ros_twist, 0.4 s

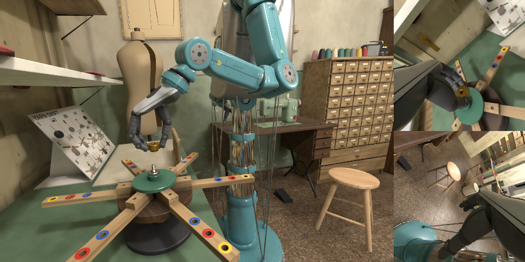R 1 -254 79, 3 28 -96, -100 -4 -4, 96, tips 15 -12 123, 21 106 124, 4 106 125. L 318 482 201, 0 0 -100, -96 -29 0, 24, tips 15 -28 124, 24 -66 125, 7 -67 125. Base. Camera 204 900 329, 2 -97 -24, -100 -1 -5

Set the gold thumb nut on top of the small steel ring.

right_twist: {linear: {x: 0.000, y: 0.000, z: 0.000}, angular: {x: 0.00, y: 0.00, z: 0.00}}
right_gripper: {position: 0.096}
right_thumb: {thumb_x: 0.000, thumb_y: 0.000, thumb_z: 0.000}
right_index: {index_x: 0.000, index_y: 0.000, index_z: 0.000}
right_middle: {middle_x: 0.000, middle_y: 0.000, middle_z: 0.000}
left_twist: {linear: {x: -0.010, y: 0.074, z: -0.012}, angular: {x: 0.00, y: -0.02, z: 0.36}}
left_gripper: {position: 0.009}
left_thumb: {thumb_x: 0.000, thumb_y: 0.000, thumb_z: 0.000}
left_index: {index_x: 0.000, index_y: 0.000, index_z: 0.000}
left_middle: {middle_x: 0.000, middle_y: 0.000, middle_z: 0.000}
cmd_vel: {linear: {x: 0.000, y: 0.000}, angular: {z: 0.000}}
